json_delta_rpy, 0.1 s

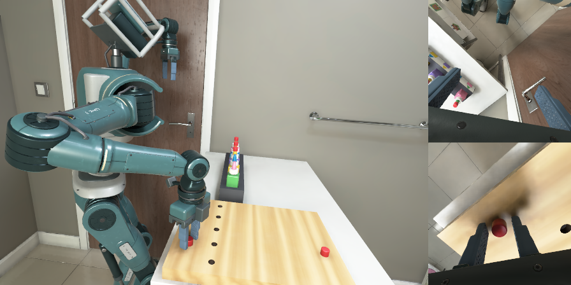R 130 -466 49, -1 0 -100, 86 51 -1, 36. L 266 147 427, 0 0 -100, 0 100 0, 110. Base. Camera -86 -946 479, 47 83 -29, 88 -47 7

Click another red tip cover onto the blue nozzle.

{"right": {"position": {"x": -0.3, "y": -0.1, "z": 0.6}, "grip": 0.08}}
